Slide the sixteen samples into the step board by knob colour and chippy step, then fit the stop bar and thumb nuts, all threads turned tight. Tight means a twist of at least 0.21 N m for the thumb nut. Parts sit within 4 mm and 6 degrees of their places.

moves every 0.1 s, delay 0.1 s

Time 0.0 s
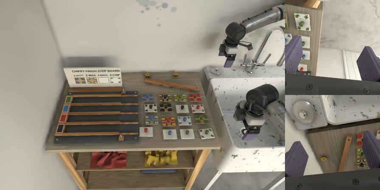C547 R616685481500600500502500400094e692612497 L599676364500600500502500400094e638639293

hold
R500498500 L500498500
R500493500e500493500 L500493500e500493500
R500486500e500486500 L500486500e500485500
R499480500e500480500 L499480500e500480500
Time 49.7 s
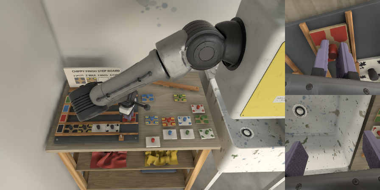C547 R640683409487599498404487474094e688663344 L480725414500600500460500408016e456626356

L464501499
L468500499
L476500499
L485500500500500501512
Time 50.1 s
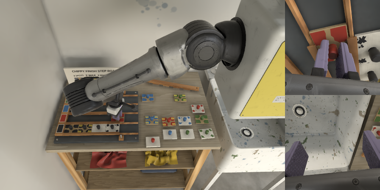C547 R640683409487599498404487474094e688663344 L465725414500600500460500409016e453621357

L494500500
L499501500500500500500
hold
hold
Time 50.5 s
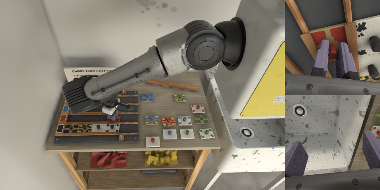C547 R640683409487599498404487474094e688663344 L461725414500600500460500408016e452620357

L500500500
hold
hold
L505493498
L512486497500499500532
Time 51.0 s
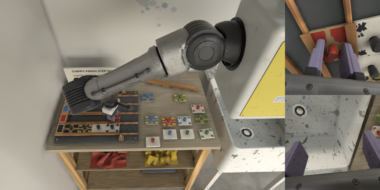C547 R640683409487599498404487474094e688663344 L461725414500600500460500408028e452621357

L522484499
L533487502
L543491502
L549495500500499500500
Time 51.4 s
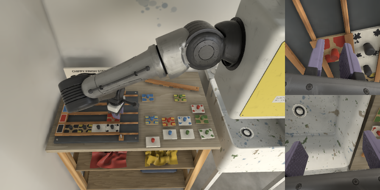C547 R639683409487599498404487474094e688663344 L470719413500600500460500408028e451618356

L551498498e511520499
L550500498500499500500
L550502497
L551503496499499499500
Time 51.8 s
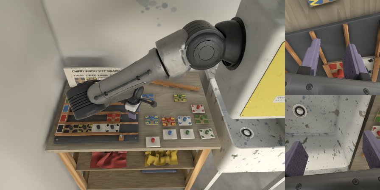C547 R640683409487599498404487474094e688662344 L492718413499600500462500408045e456626355

L551503496
L550502497500499500500
L549502496
L548502496500499500500e526527502
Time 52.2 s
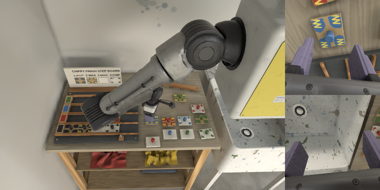C547 R640683409487599498404487474094e688662344 L514719411500600499463499407060e466639354

L543502496e524523503
L534501497500499500500
L524501498
L515501499
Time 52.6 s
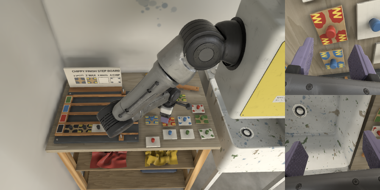C547 R640683409487599498404487474094e688662344 L532720410500600500464500407060e476650355

L506500500
hold
hold
hold
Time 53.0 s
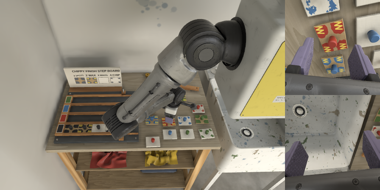C547 R640683409487599498404487474094e688662344 L536720409500600500464500407060e479652355

L497511501500500500472
L495521501
L497521501
L499516500
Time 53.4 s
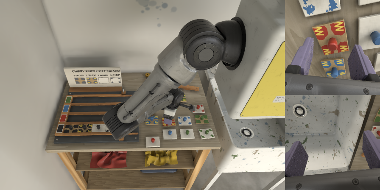C547 R640683409487599498404487474094e688662344 L535724410500600500464499407060e480653355

L499508500
L499503500
hold
L500500500500500500468
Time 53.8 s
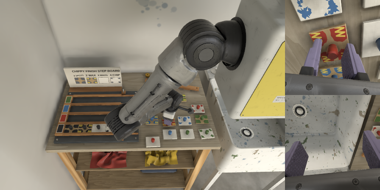C547 R640683409487599498404487474094e688662344 L535729410500600500464500407032e481654355

hold
L500499500
hold
hold
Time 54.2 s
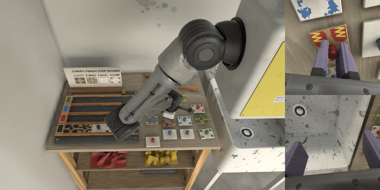C547 R640683409487599498404487474094e688662344 L535729410500600500464499407016e481654355

hold
L500490500
L499479500
L492474501e485488501
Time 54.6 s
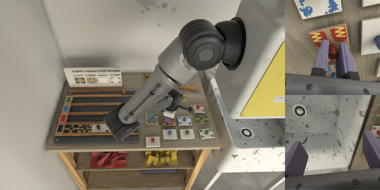C547 R640683409487599498404487474094e688662344 L535726410500600500464500407016e481653355

L484476502e480484502
L471485503500501500500e475479501
L459495503500502500500
L450500504500502500500
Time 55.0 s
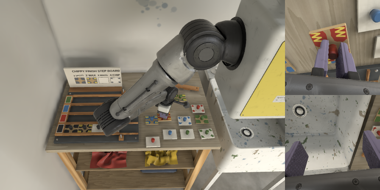C547 R640683409487599498404487474094e688662344 L525717411500600500463500407016e473647355

L446501505500502500500
L445502505500502500500
L447503505500502500500
L452506504
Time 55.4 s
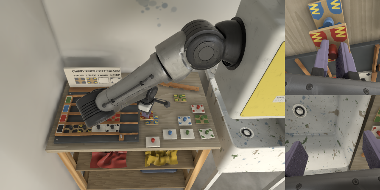C547 R640683409487599498404487474094e688662344 L502718413500600500460500408016e461634355

L460508503
L473507502
L484504502
L493502501
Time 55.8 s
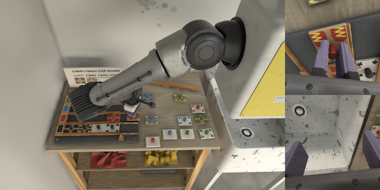C547 R639683409487599498404487474094e688662344 L487721414500600500460500408016e456627356

hold
L500500500
hold
L500501500
L498507500500501500500
L494513500
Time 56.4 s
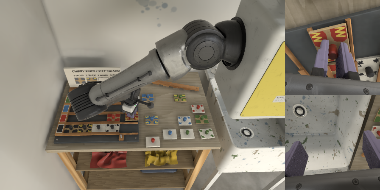C547 R640683409487599498404487474094e688662344 L485721414500600500460500408016e456626356

L486510499
L478505499e494491503
L469501499
L463500499
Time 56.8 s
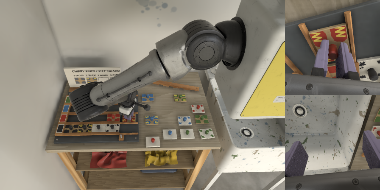C547 R640683409487599498404487474094e688662344 L480725414500600500459500409016e456626357

L463500499
L468500499
L477500500
L486500500500500500512
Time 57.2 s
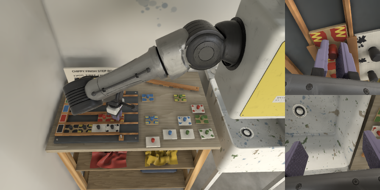C547 R640683409487599498404487474094e688662344 L465725414500600500459500409016e453621358

L493500500
hold
hold
hold
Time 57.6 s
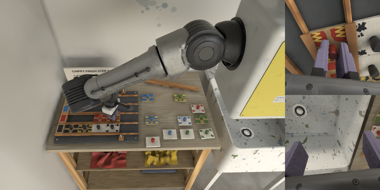C547 R640683409487599498404487474094e688662344 L461725414500600500459500409020e452620358

hold
hold
hold
L506493498
L513486497500500500532
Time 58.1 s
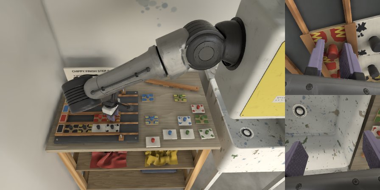C547 R640683409487599498404487474094e688662344 L461725413500600500459500409028e452620358

L523484499
L533487500
L542492494
L545495485500499500500
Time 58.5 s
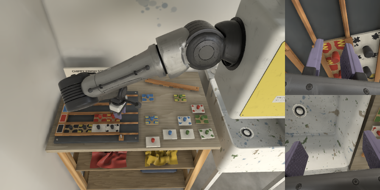C547 R640683409487599498404487474094e688662344 L473719413500600500459500409036e451617357

L543498474
L539501468
L537503465
L537503464500499500500
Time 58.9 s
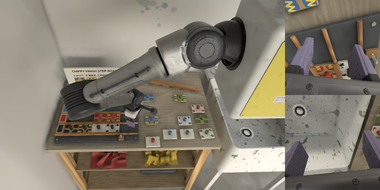C547 R640683409487599498404487474094e688662344 L491718401500600500460500408060e453620352

L538503465
L536503466
L532502470
L526502475
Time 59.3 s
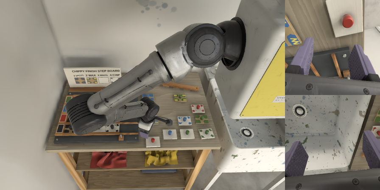C547 R640683409487599498404487474094e688662344 L507719386499600500461500408060e457625343

L518501483500499499500
L510501489
L504500496500500500500
hold
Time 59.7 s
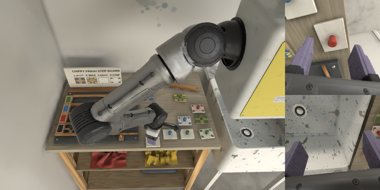C547 R640683409487599498404487474094e688662344 L514720379500600500462500408060e461628337

hold
hold
L497511501500500500472e502504504
L495521502
L497521502
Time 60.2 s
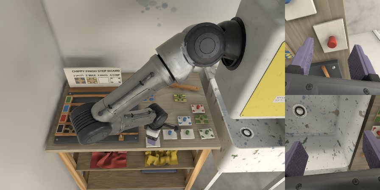C547 R639683409487599498404487474094e688662344 L513722379500600500461500408060e461629337

L499515500
L499508500
hold
hold
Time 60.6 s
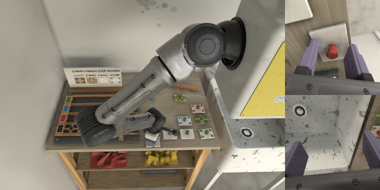C547 R640683409487599498404487474094e688662344 L512729380500600500461500408041e464632337

L500500500500500500468
hold
hold
hold
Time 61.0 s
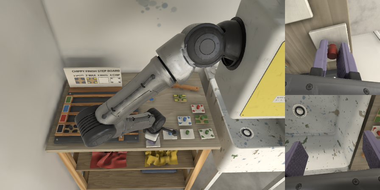C547 R640683409487599498404487474094e688662344 L512729380500600500461500408017e464632337

hold
hold
L500491500
L500481501
L496475504
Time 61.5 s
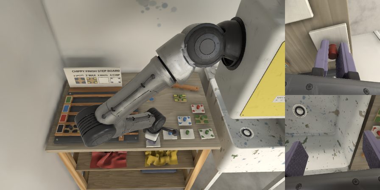C547 R640683409487599498404487474094e688662344 L512727380500600500461500408016e463631337

L492475509
L485483519500501500500
L478494528
L473499535
